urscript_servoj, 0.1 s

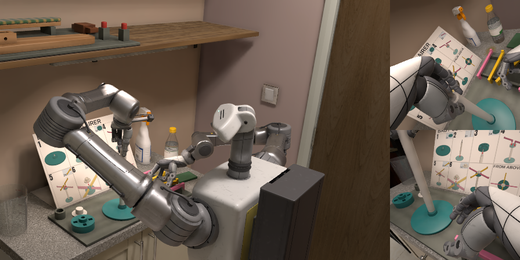R joints 39 84 -42 124 -94 33 -126, 489 -174 95, -10 64 -76, 99 15 0, 44, tips 14 21 134, 26 81 135, 6 81 135, -11 43 71. L joints 119 48 -91 99 -82 55 -137, 556 -49 260, 0 2 -100, -81 59 1, 14, tips 16 -36 133, 26 -65 135, 6 -66 135, -11 -45 62. Torso joints 637. Base. Camera -482 1005 922, 53 -77 -36, -80 -59 8
servoj([0.6732, 1.4684, -0.7408, 2.1708, -1.6377, 0.5811, -2.2050]) # right
rq_move(147) # right
set_thumb([0.014, 0.021, 0.134]) # right
set_index([0.026, 0.081, 0.135]) # right
set_middle([0.006, 0.081, 0.135]) # right
set_ring([-0.011, 0.043, 0.071]) # right
servoj([2.0740, 0.8423, -1.5892, 1.7206, -1.4304, 0.9543, -2.3991]) # left
rq_move(221) # left
set_thumb([0.016, -0.036, 0.133]) # left
set_index([0.026, -0.065, 0.135]) # left
set_middle([0.006, -0.066, 0.135]) # left
set_ring([-0.011, -0.045, 0.062]) # left
set_torso([0.637])
set_base([0.000, 0.000, 0.0000])

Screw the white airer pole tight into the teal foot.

servoj([0.6695, 1.4701, -0.7412, 2.1715, -1.6367, 0.5775, -2.2080]) # right
set_middle([0.006, 0.082, 0.135]) # right
set_ring([-0.011, 0.043, 0.072]) # right
servoj([1.9405, 0.8735, -1.4886, 1.6786, -1.2917, 0.9046, -2.8391]) # left
rq_move(255) # left
set_thumb([0.016, -0.051, 0.128]) # left
set_index([0.024, -0.058, 0.133]) # left
set_middle([0.006, -0.059, 0.132]) # left
set_ring([-0.011, -0.045, 0.061]) # left
set_base([0.000, 0.000, 0.0002])
